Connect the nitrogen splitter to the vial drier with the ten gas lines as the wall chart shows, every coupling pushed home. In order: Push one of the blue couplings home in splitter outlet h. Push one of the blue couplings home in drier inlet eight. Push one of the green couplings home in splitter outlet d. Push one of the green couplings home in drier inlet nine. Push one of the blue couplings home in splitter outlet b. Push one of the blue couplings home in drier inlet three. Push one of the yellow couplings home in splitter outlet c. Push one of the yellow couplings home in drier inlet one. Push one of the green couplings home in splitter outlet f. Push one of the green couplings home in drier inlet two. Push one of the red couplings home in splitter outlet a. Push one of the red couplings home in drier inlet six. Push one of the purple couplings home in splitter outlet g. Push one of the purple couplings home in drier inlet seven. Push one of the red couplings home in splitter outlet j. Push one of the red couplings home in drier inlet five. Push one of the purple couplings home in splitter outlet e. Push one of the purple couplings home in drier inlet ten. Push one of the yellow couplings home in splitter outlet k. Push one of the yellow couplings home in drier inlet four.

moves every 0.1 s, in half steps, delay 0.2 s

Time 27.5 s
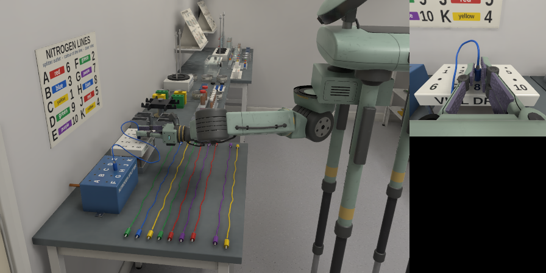C522 R439635593401504512512500599012e507592505

hold
R500496500500500500510
hold
hold
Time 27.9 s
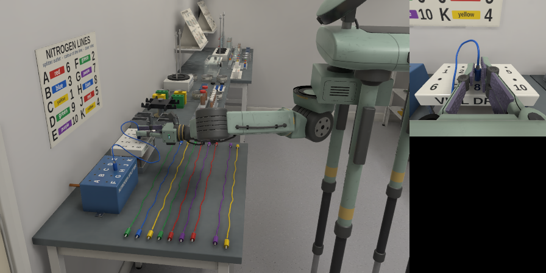C522 R439634593401505512512499599014e507592505

hold
hold
hold
R516500498
R534496496
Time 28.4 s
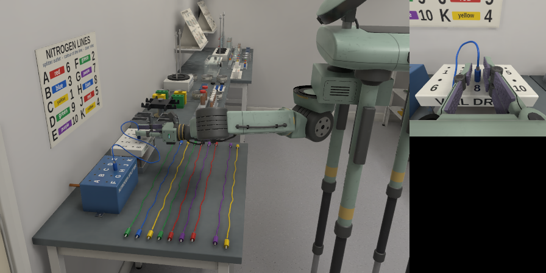C522 R439634593401505512512500599022e507592505

R552484494
R561472489
R562464476498504498500
R556460459497508494500e544446444
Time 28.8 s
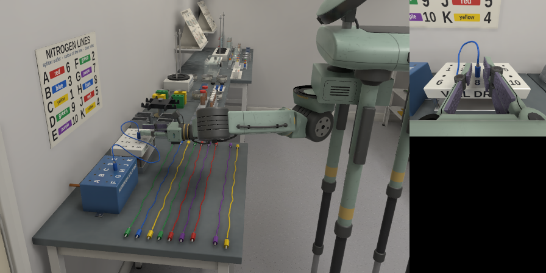C522 R448632592401505513513500599022e509590502

R536466431495514491500e578430412
R515476410495518489500e612448378
R499486395494522487500e641468368
R491492390494524485500e658486374
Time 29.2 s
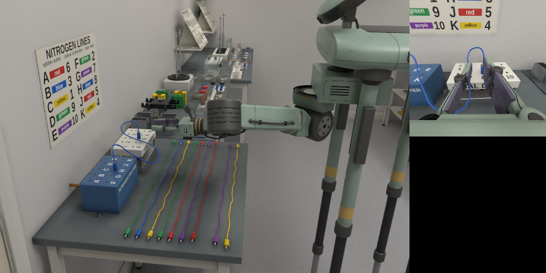C522 R457625581402510519520502598022e524578484

R488494385492526485500e667484397
R486494381492528485500e657472433
R487494377492528483500e640464459
R487494377492528483500
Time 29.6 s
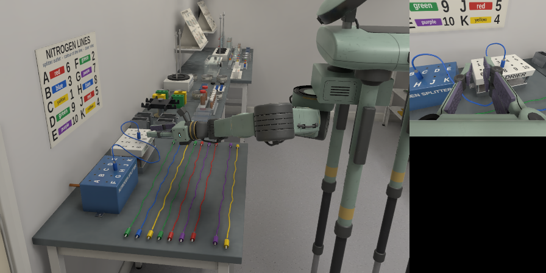C522 R455623558409522535537503593022e557573463

R487494377494528483500
R487496377492528481500
R490496384490528481500e528498497
R491500392486528482500
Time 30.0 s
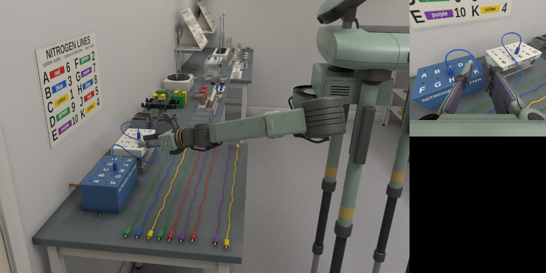C522 R452621531421535551555503583022e576569459

R491508404480530482500
R493512422474532483500e463500507
R495516440468530482500e454508505
R496520450464530482500e449508508
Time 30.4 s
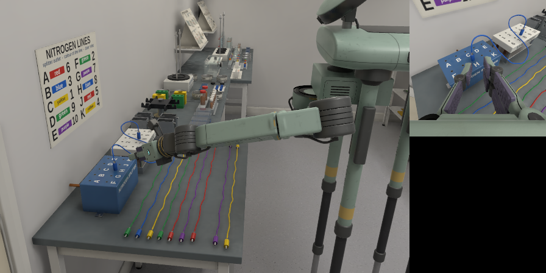C522 R450621509439551561572504569022e573570459

R496520454462530482500e445508511
R497522456462530482500e441506515
R496522454462532484500e438506518
R496522454460532485500e436504522
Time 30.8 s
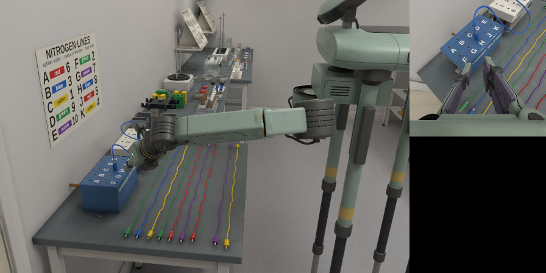C522 R449625497459573555586510550022e562572461

R495520454460532485500
R495520456462532482500
R495518456462532482500
R495520456460532485500e445502531
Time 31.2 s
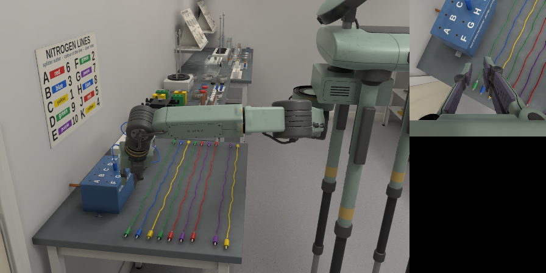C522 R448630486480590539596510525022e549572467

R495526458462530486500e453508526
R496538464464526488500e462506523
R497550476467524492500
R498560486471520495500
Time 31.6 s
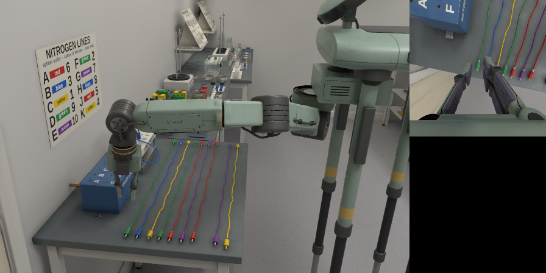C522 R447635476496599516600503502022e539573473

R497560494478514499500
R498554498484510502500
R500534502490506501500
R500512502
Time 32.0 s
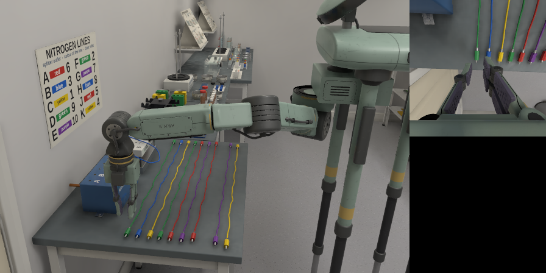C522 R447647473500600498599500489022e537574474

hold
R500500500
R500502502
R500522516
